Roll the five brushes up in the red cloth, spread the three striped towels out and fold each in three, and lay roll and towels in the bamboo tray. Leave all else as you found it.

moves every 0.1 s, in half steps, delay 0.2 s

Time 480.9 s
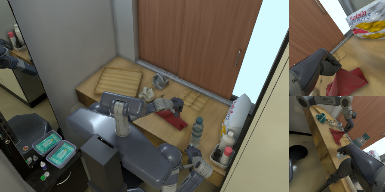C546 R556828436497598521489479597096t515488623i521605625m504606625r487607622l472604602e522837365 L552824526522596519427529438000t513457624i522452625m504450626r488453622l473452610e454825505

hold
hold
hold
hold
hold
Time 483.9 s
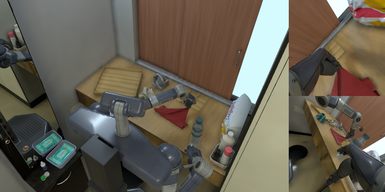C546 R556828436497598521489479597096t515488623i521605625m504606625r487607622l472604602e522837365 L571843548494600494427491432000t512452622i521456623m504448627r488453622l473452610e481801510

L504538510500498500500
L501522504
hold
L497498500501500499500
hold
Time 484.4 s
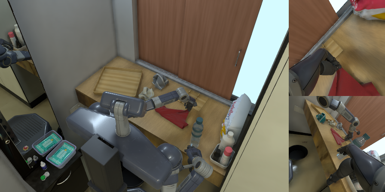C546 R556828436497598521489479597096t515488623i521605625m504606625r487607622l472604602e522837365 L573850550494600494427491432000t512452622i521456624m503447627r488453622l473452610e483800508

hold
hold
hold
hold
hold
hold
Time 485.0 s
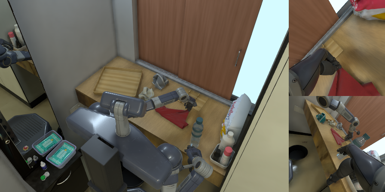C546 R556828436497598521489479597096t515488623i521605625m504606625r487607622l472604602e522837365 L572851550494600494427491432000t512451622i521456623m503446628r488453622l473452610e483801508

hold
hold
hold
hold
hold
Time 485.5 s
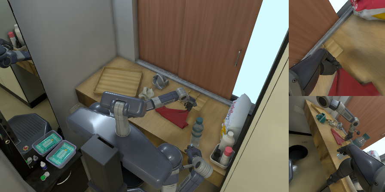C546 R556828436497598521489479597096t515488623i521605625m504606625r487607622l472604602e522837365 L572851550494600494427491432000t512451622i521456623m503446628r488453622l473452610e483801508

hold
hold
hold
hold
hold
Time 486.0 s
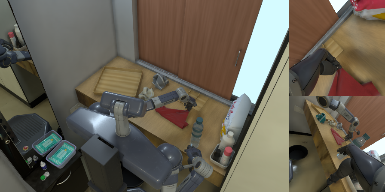C546 R556828436497598521489479597096t515488623i521605625m504606625r487607622l472604602e522837365 L572851550494600494427491432000t511451622i521456623m503446628r488453622l473452610e483801508

Lm501511494
hold
hold
hold
hold
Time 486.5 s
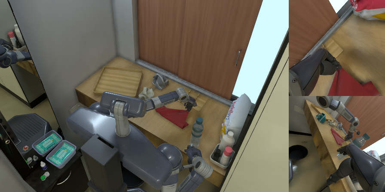C546 R556828436497598521489479597096t515488623i521605625m504606625r487607622l472604602e522837365 L572850550494600494427491432000t511450622i521456623m503446627r488453622l473452610e483801508

hold
hold
hold
hold
hold
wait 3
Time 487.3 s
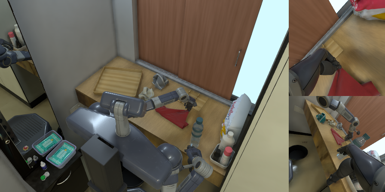C546 R556828436497598521489479597096t515488623i521605625m504606625r487607622l472604602e522837365 L572850550494600494427491432000t512450622i521456623m503446627r488453622l473452610e483801508

hold
hold
hold
hold
hold
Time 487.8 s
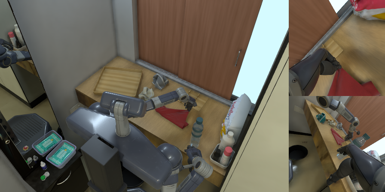C546 R556828436497598521489479597096t515488623i521605625m504606625r487607622l472604602e522837365 L572850550494600494427491432000t512450622i521457623m503447627r488453622l473452610e483801508

hold
hold
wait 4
L499504499501500499500
L500510500
L499512501503500497500
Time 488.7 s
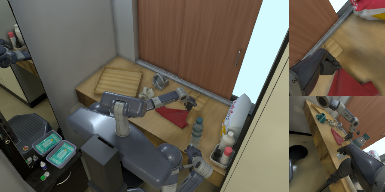C546 R556828436497598521489479597096t515488623i521605625m504606625r487607622l472604602e522837365 L572851550494600494427492432000t512450622i521457623m503446627r488453622l473452610e483801508

L499512501
L499512501503500497500
L500510500t505487494l500499500
L499506501t505496498i499500500m502504497r499495501l499495500
Lt504512502i500486503m501493499r500490500l498488501
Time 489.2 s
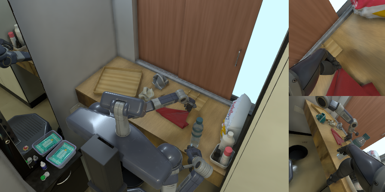C546 R556828436497598521489479597096t515488623i521605625m504606625r487607622l472604602e522837365 L573854551496600496427494432000t512450622i521457623m503447627r488453622l473452610e482803507

L499498499t503523503i501480503m501491498r499481500l499483500
Lt504527504i502478502m501489498r500485500l500485500
Lt506526503i501480501m501489499r501492499l501492499
Lt501509500i499490499m500493500r501495500l501494499
Lt500501500m500497501
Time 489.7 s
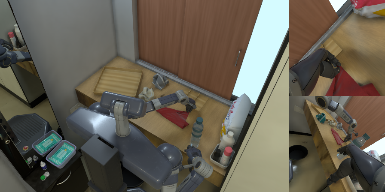C546 R556828436497598521489479597096t515488623i521605625m504606625r487607622l472604602e522837365 L573855551496600497427495432012t514467624i522441626m504438625r487436622l472435610e482803507

Lt499498500
Lm500501500
hold
hold
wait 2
L496498498
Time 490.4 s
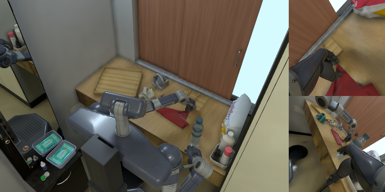C546 R556828436497598521489479597096t515488623i521605625m504606625r487607622l472604602e522837365 L573855551496600497427495432029t515475624i521432625m504432625r488432622l473430609e482803507

hold
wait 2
L494486500t500503500i500497500m500497500r500496500l500496500
L492474500
L490470498m500497500
L490470498
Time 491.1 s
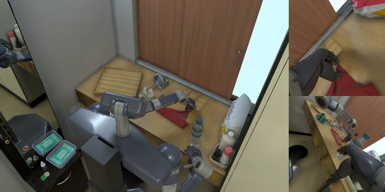C546 R556828436497598521489479597096t515488623i521605625m504606625r487607622l472604602e522837365 L573853551496600497427495432031t515476624i521430625m504430625r488430622l473428609e481803508

L490470498
L487470498t500504500i500496500m500496500r500496500l500496500e488494514
L472472496501500499500t500512500i500488500m500488500r500488500l500488500
L456474494503500497500t500517500i500483500m500483500r500483500l501486500
L449476492502498496500
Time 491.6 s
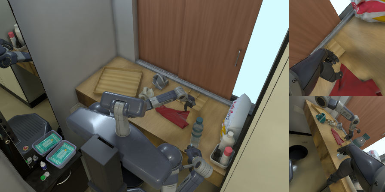C546 R556828436497598521489479597096t515488623i521605625m504606625r487607622l472604602e522837365 L570845551496600497427495432038t515480624i521427625m504426625r488426622l472424609e477804511

L449474492502498496500
L449474492503498497500l500499500
L449476492503498497500l499499500
L451476490503498497500l499498500
L452476492
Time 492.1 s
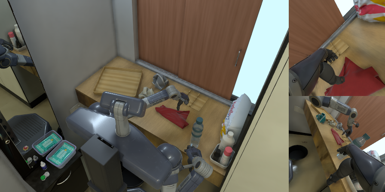C546 R556828436497598521489479597096t515488623i521605625m504606625r487607622l472604602e522837365 L558839549500600500428500430069t515495624i521411625m504411625r488410622l473411609e466811513

L451474493501498499500
L454476493503498497500
L471486494
hold
hold
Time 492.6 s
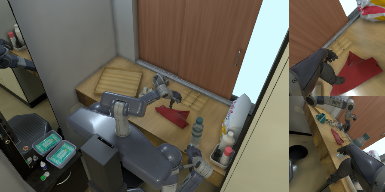C546 R556828436497598521489479597096t515488623i521605625m504606625r487607622l472604602e522837365 L545832547503600503430504429070t515496624i521411625m504411625r488410622l473410609e456817512

hold
L499498499
hold
L496506498t500508500i500492500m500492500r500492500l500492497
L490520498499500501500t500515499i500488500m500485500r500486500l500490496
L486528496r500487500
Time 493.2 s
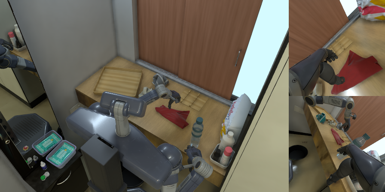C546 R556828436497598521489479597096t515488623i521605625m504606625r487607622l472604602e522837365 L544832547503600503430504429070t515496624i521411625m504411625r488410622l473410609e456818512

L486530496i500496500l499492496
L486530496499500501500i500496500
L485530498
L483530496499500501500
L485530495
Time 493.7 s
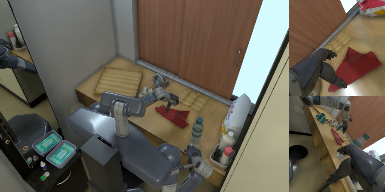C546 R556828436497598521489479597096t515488623i521605625m504606625r487607622l472604602e522837365 L541839546501600502430502429096t515511623i521399625m504396625r488396622l472398603e453821510

L489528497e486508494
L493524498
L497520500
L500520500
L499520499
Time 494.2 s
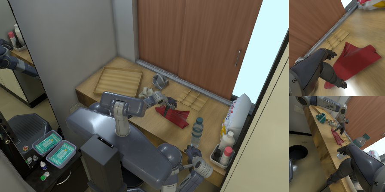C546 R556828436497598521489479597096t515488623i521605625m504606625r487607622l472604602e522837365 L538848546501600501429501429096t515511623i521396625m504396625r488396622l471397603e449825506

L499520499
L499520499
L499520499
L499520499
L497520500
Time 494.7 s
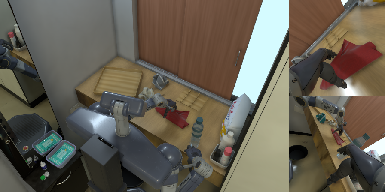C546 R556828436497598521489479597096t515488623i521605625m504606625r487607622l472604602e522837365 L538854546501600501430501429096t515511623i521396625m504396625r488396622l471397603e448827504

L499516499
hold
L499500499
Lt500496501i500503501m500503500r500503499l501503501
Lt500492502i500505501m500501500r500507499l501506503
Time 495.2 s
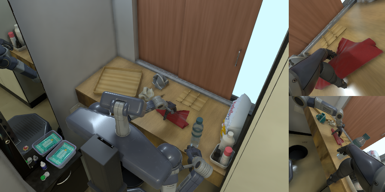C546 R556828436497598521489479597096t515488623i521605625m504606625r487607622l472604602e522837365 L538858546501600501430501429096t515511623i521396625m504396625r488396622l471397603e447828503

Lt500494501i500505501m500503500r500501500l500501501
Li500504500m500505500r500503500
Ll500501501
Lt500498500i500501500m500501500r500506500l500505502
Lt500492501i500504501m500501500r500505500l500505502
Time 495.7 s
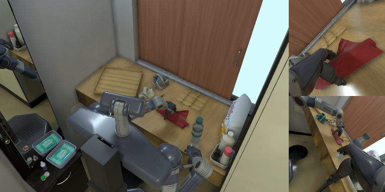C546 R556828436497598521489479597096t515488623i521605625m504606625r487607622l472604602e522837365 L538858546501600501430501429087t515504625i521402626m504401625r488401622l472400605e447828503

Lt501500500i501500500r500505500
Lt500497500i500502500m500502500l500502501
Lt500494501i500503500m500503500
Lt500490501i499506501m500504500r500501500l500502501
Lt500491500m500504500r500502500l500502501
Li500504500
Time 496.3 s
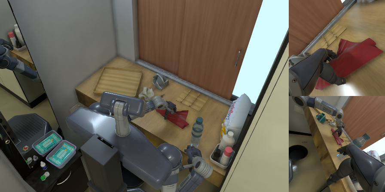C546 R556828436497598521489479597096t515488623i521605625m504606625r487607622l472604602e522837365 L538858546501600501430501429078t515497625i521406626m504404625r488407621l472406607e447828503

Lt500495500i500504500m500502500r500502500l501502501
Lt500494500i500505500m500503500r500503500l501503501
Lt500493500i500506500m500504500r500504500l500503501
hold
Li500506500r500502500l500501500
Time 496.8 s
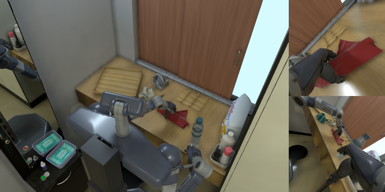C546 R556828436497598521489479597096t515488623i521605625m504606625r487607622l472604602e522837365 L538858546501600501430501429071t515493625i521408626m504408625r488410621l473409609e447828503

Lt500491500m500503500l500501500
Li500506500r500502500l500501500
hold
Lm500503500l500501500
hold
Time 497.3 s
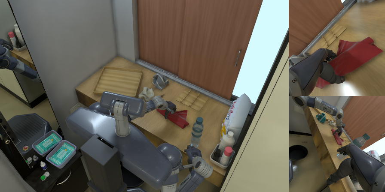C546 R556828436497598521489479597096t515488623i521605625m504606625r487607622l472604602e522837365 L538858546501600501430501429069t515494625i521410626m504409625r488411621l472412609e447828503

hold
hold
Lr500502500
hold
hold
